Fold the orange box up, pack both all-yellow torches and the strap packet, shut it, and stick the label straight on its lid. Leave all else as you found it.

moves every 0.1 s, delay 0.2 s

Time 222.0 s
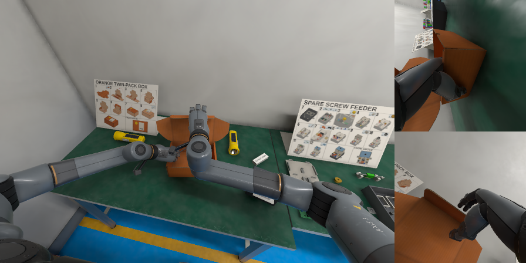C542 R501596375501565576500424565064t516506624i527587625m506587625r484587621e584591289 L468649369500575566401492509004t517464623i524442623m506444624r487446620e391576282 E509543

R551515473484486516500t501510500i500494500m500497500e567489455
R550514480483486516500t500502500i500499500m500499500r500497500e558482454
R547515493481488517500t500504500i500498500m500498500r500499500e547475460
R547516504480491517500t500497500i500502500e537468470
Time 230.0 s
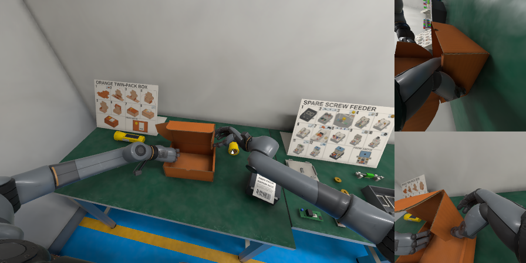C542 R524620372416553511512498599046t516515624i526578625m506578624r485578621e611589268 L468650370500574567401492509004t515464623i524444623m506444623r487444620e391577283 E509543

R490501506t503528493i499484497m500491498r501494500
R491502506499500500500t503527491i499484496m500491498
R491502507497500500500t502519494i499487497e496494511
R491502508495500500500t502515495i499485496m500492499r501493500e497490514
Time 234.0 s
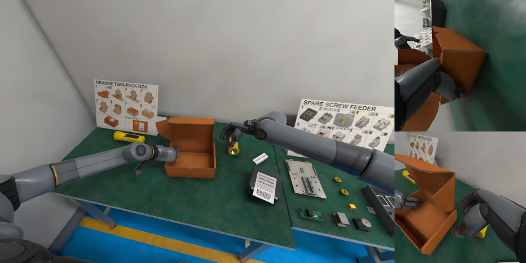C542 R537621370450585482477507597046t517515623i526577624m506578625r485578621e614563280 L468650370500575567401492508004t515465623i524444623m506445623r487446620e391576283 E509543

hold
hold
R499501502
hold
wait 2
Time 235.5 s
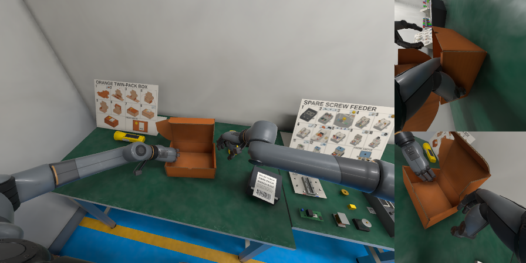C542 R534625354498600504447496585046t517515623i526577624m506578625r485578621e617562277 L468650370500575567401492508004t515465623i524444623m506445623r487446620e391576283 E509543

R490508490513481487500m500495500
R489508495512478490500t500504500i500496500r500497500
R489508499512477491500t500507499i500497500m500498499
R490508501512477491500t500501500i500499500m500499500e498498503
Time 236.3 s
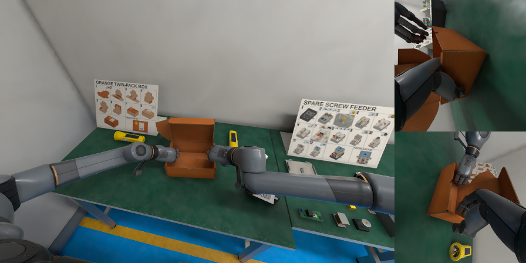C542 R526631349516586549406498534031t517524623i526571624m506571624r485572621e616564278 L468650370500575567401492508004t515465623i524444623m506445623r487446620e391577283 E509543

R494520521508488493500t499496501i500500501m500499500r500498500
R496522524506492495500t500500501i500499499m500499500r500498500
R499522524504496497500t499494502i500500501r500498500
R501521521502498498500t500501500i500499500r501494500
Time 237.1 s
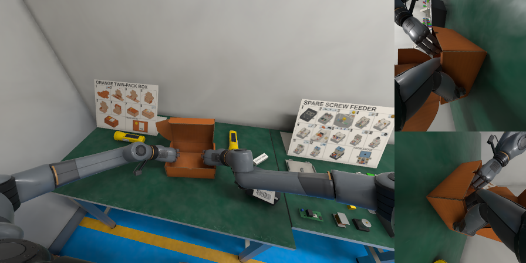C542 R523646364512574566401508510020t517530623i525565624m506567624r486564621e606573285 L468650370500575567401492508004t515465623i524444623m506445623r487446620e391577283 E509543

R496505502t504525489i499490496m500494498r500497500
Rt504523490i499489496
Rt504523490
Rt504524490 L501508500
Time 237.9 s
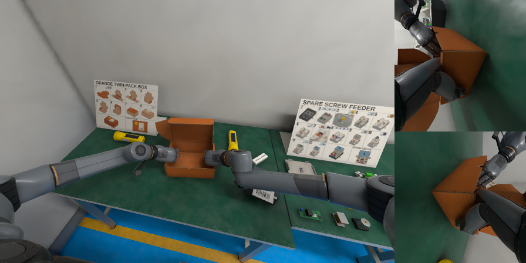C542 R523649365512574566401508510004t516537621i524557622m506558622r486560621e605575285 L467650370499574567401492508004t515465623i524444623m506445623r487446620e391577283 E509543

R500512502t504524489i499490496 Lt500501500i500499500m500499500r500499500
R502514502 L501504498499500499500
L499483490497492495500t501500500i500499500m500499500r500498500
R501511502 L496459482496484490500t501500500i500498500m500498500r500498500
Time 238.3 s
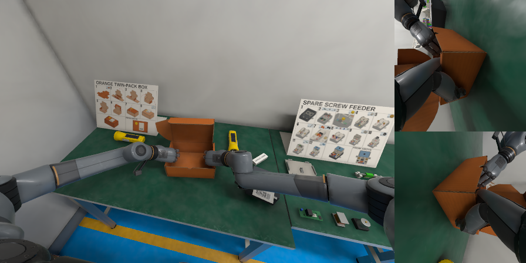C542 R524650365511574567401507509004t514538620i525558622m506559622r486560621e606576284 L467650368499576565400493506008t514467623i525442623m506444623r487445620e391577283 E509543

Rr500495498 L494451481494481488500t500504499i500495500m500494500r500495500
L492457484491481489500t501510500i501488501m500487500r499489500e489447492
Rt507524490i499487496m500494499 L488467493487482489500t501515500i502480501m500483499r499484501
L484477501483482489500t501516501i502481501m500484501r498482501
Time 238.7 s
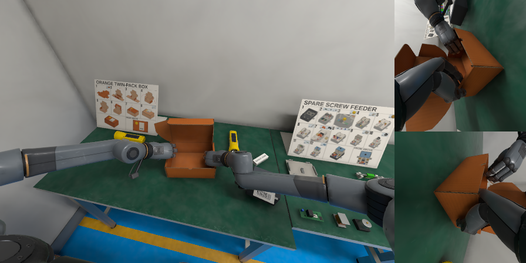C542 R524650366511574567401507509004t514538620i525558622m506560622r486560621e606576284 L464631360495583556403508478023t515473623i525434624m506433624r486436620e385554281 E509543

R503509500 L481485506480482490500i501490501m500490501
L478489511479482490500t501506500i500498500r499493500
L477492512478483489500
L476493512478483489500
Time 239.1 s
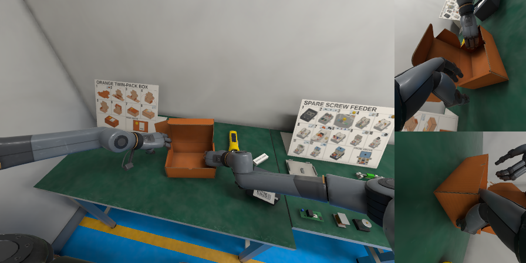C542 R524650365511574567401507509004t514538621i525558623m506559623r486559621e606576284 L457625361497595532413513453049t516486624i527419625m506421625r485421621e383548277 E509543

L476494511478483489500
Rt507525489i499486495r500497499 L477494512479483489500
R503509500 L480496516480483488500
L483497520482483486500
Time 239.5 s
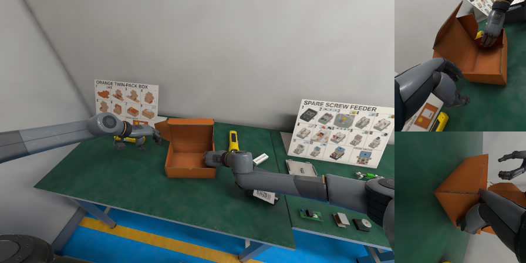C542 R524650365511574567401507509004t514538621i525558623m506559623r486559621e606576284 L445621365513599497433506426050t517486623i527420625m506420625r484420621e383548277 E509543

L488498525485483483500
L493498529487482481500
L496499532489482481500
L497500533489482480500
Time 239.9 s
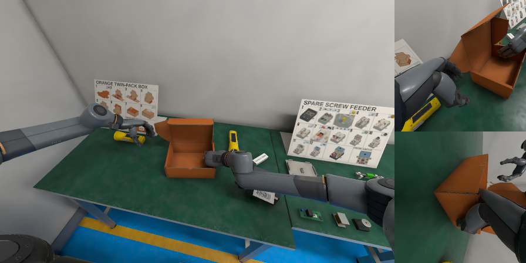C542 R524650365511574567401507509004t514538621i525558623m506559623r486559621e606576284 L442620375542589482456503410050t517486623i527420625m506420625r484420621e386554281 E509543

L498500533490482479500
L500501534490481479500
L511503536491483480500
L525506538493485480500
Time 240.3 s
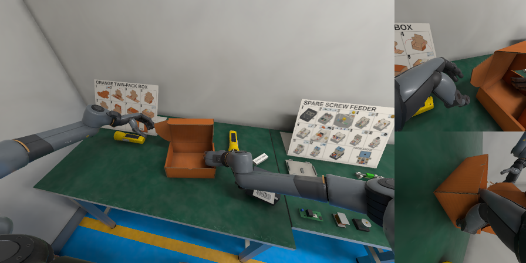C542 R524650365511574567401507509004t514538621i525558623m506559623r486559621e606576284 L442618389572568486483498402050t517487623i527420625m506420625r484420621e390564288 E509543

L533508528495489486500
L535508514497494493500
L524505504499497497500
hold
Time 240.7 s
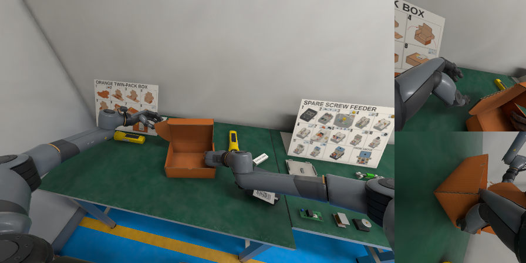C542 R524650365511574567401507509004t514538621i525558623m506559623r486559621e606576283 L454620399584553492495494400050t517487623i527420625m506420625r484420621e398574294 E509543

L501502501
L500502502
hold
hold
hold
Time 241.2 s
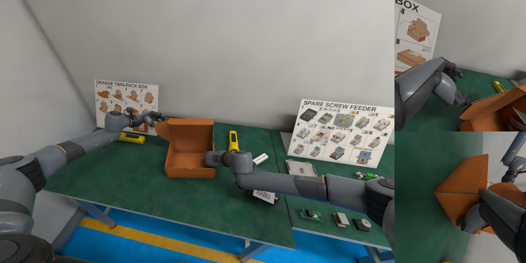C542 R524650365511574567401507509004t514538621i525558623m506559623r486559621e606576284 L456621399585552493496494400050t517487623i527420625m506420625r484420621e399574294 E509543

hold
L501503503
hold
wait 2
L496500490502499500500
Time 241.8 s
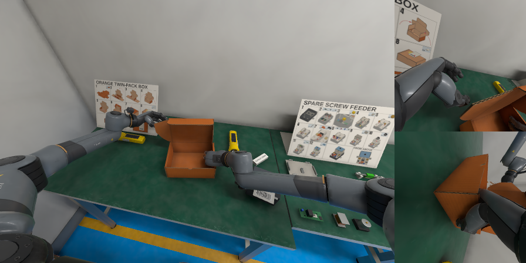C542 R524650365511574567401507509004t514538621i525558623m506559623r486559621e606576284 L456621399585552493496494400050t517487623i527420625m506420625r484420621e399575295 E509543

L492499478504498500500
L492499474504497500500
L497499474503498500500
L504500475503499500500
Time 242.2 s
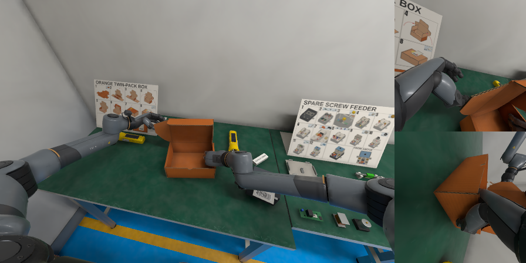C542 R524650365511574567401507509004t514538621i525558623m506559623r486559621e606576284 L454621391585553498499498400049t517486623i527420625m506420625r484420621e392574286 E509543

L510500477503500499500
L517501481500500499500
L522501486498500500500
L526501493496500500500t500504500
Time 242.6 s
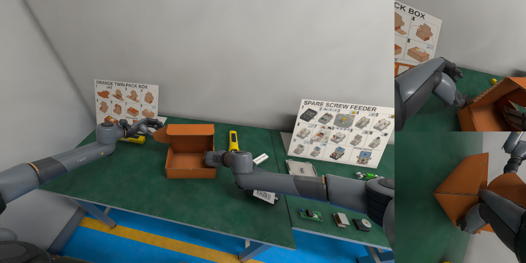C542 R524650365511574567401507509004t513538621i524557623m506559623r486560621e606576284 L458620381585553501500502400047t516484623i527420625m506420625r484420621e387574277 E509543

L527501498495500500500
L520502499496501500500t501507501
L510503499t501510501
Lt501512501
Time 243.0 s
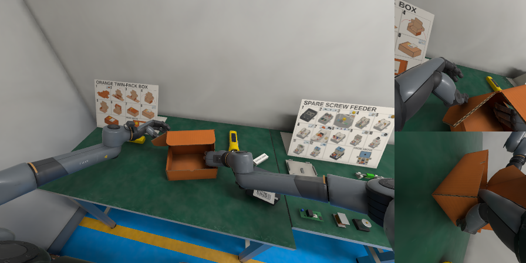C542 R524650365509574567400506507004t513538621i524557623m506559623r486560621e606576283 L466619379585553498500496400043t516480623i527420625m506420625r484420621e388571280 E509543

Lt501513501
Lt501513501
Lt501514500
Lt501514500
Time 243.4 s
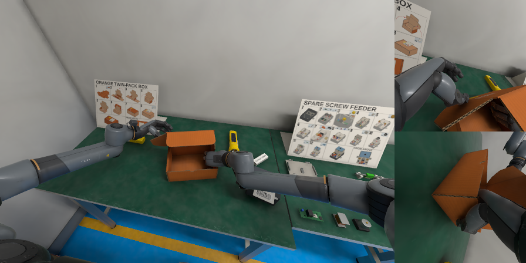C542 R524650365509574567400506506004t513538621i524557623m506559623r486561621e607576283 L466620379585553497499496400046t517482624i527420625m506420625r484420621e388570280 E509543

L503502499501500500500
L497499498510500499500t501514500
L488496497519500499500
R503509501 L479497496521499500500
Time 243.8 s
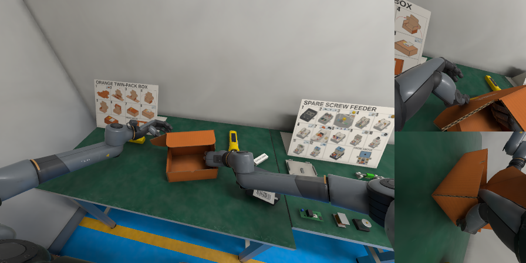C542 R524650365508574567400505506004t513538621i524557623m506560623r486561621e607576283 L466619379585553498499499400048t517485624i527420625m506420625r484420621e388574278 E509543

L476498495519499500500t498512499
L476502493511500499500t497510499
L479505491504500499500t497507499
L488507487500500500500t497504500
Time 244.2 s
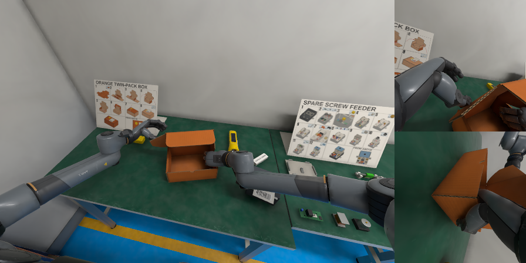C542 R524650365508574567400505506004t513538621i524557623m506560623r486561621e606576284 L456617377585551514499528404056t518492624i527420625m506420625r484420621e388586266 E509543

L499507484497500500500t498502500
L510507484496500500500t499502500
L516506486495500500500t500502500
L513505492t501502500
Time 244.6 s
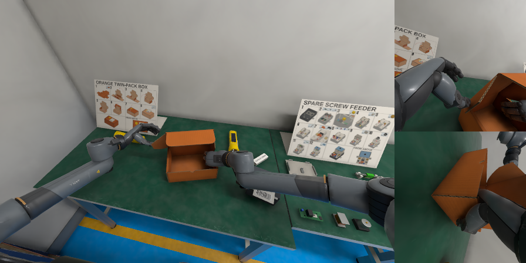C542 R524650365508574567400505506004t513538621i524557623m506560623r486561621e606576284 L454619371585551514500526404054t515490624i527420625m506420625r484420621e386586259 E509543

hold
Lt502505500
hold
hold
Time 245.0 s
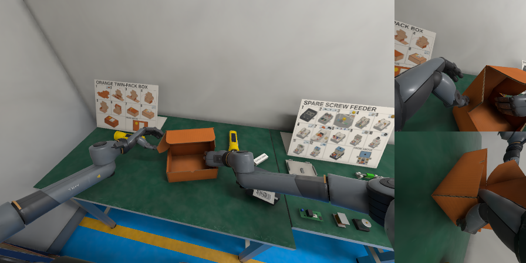C542 R524650365508574567400505506004t513538621i524557623m506560623r486561621e606576284 L458620368585552512500523403050t515487623i527420625m506420625r484420621e386585259 E509543

Lt501503500
hold
L501501501t501504500i500498500m500498500r500498500
L506501501499500500500
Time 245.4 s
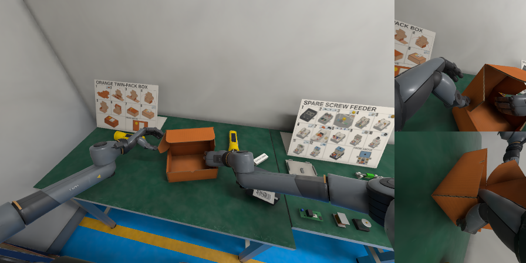C542 R524650365508574567400505506004t513538621i524557623m506560623r486561621e606576284 L458620368585552512500523403052t517489623i527420625m506420625r484420621e386585259 E509543

L510502501498500500500t501503500
L512502501497500500500
L512502502496500500500
L512501504495500500500
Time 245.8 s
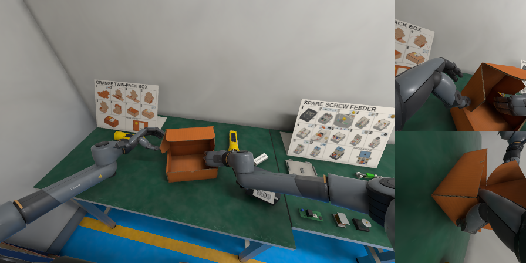C542 R524650365508574567400505506004t513538621i524557623m506560623r486561621e606576284 L462620367585552510499521402055t517490623i527419625m506418625r484418621e386584261 E509543

L511500507495500500500t501500501
L510500509494500500500
L509499510493500500500t500497500i500503500m500503500r500503500
L510499511493500500500i500504500m500505500r500504500
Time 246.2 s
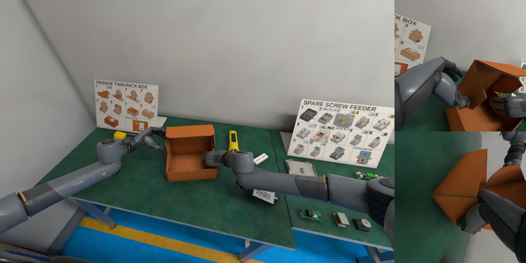C542 R524650365509574567400506507004t513538621i524557623m506560623r486561621e606576284 L466620369585552507499514401056t517491624i527419625m506418625r484418621e385580267 E509543

L509500511494500501500t500496500m500504500
L509500511493500501500t500495500i500502500r500502500
L509500511493500500500t500492500i500504500m500503500r500504500
L509501512492501500500t500488500i500505500m500505500r500505500
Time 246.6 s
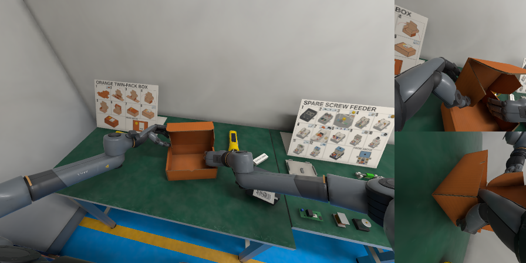C542 R524650365510574567401506508004t513538621i524557623m506559623r486560621e606576284 L469619373585553501499504400050t517489624i526422625m506423625r485422621e386573275 E509543

L508502512491501501500t501488500i499507500m500507500r501507500
L506501513490501501500t501496500i500498500m500511500r501511500
L505502514489501501500t501496499i500502500m500501500r500504500
L503503515489501501500m500498499e512477525
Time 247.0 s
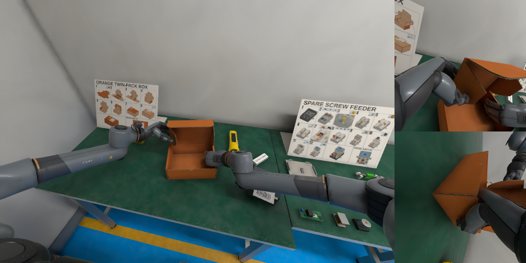C542 R524650365511574567401507509004t513538621i524557623m506559623r486560621e606576284 L473619377585552493498491400036t516480624i526428625m506428625r485428621e389565285 E509543

L502503514489502501500t501491498i499507499m500500499r500501500e513477523
L500502510493501501500t501492499r500501500
L500502505497500501500
Lr500502499
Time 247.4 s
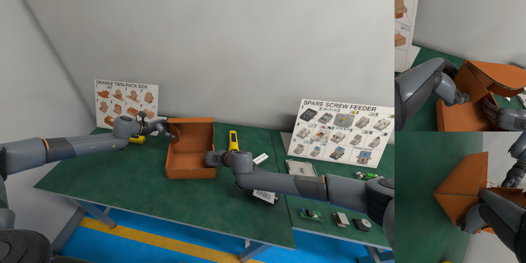C542 R524650365511574567401507509004t513538621i524557623m506559623r486560621e606576284 L473620382585551483495476403032t516479623i526430624m506430624r485431621e393557294 E509543

Lt501495499i500502500m500501500
Lt501494499m500502500
Lt501493499i500503500r500501500
Lt501492499i500503500m500503500
